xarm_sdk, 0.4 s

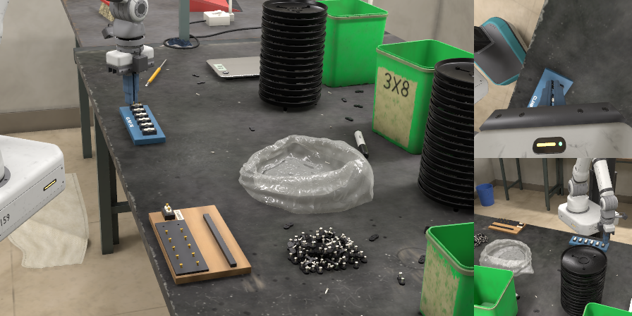R 198 447 803, -1 -1 -100, 39 92 -1, 4. Camera 919 -1003 1385, -27 87 -42, 95 31 3
arm.set_servo_cartesian([197.8, 446.9, 803.2, -179.6, -0.1, 157.4])
arm.set_gripper_position(28)

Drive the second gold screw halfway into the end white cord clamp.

arm.set_servo_cartesian([198.5, 446.5, 803.0, -179.6, 0.0, 156.9])
arm.set_gripper_position(144)
